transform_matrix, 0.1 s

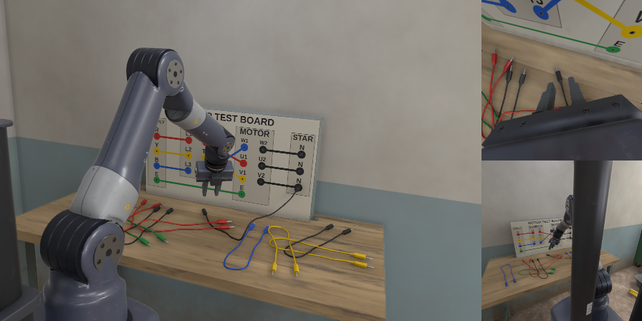R 636 -3 90, 42 27 -87, 55 -83 1, 28. Base. Camera -459 -458 503, 92 30 -25, 32 -94 5
matrix: 0.720 0.551 0.421 0.636 0.479 -0.834 0.273 -0.003 0.502 0.005 -0.865 0.090; gripper: 0.028
base: 0.000 0.000 0.000

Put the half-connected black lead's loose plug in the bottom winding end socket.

matrix: 0.708 0.572 0.413 0.633 0.497 -0.820 0.284 0.006 0.501 0.005 -0.865 0.086
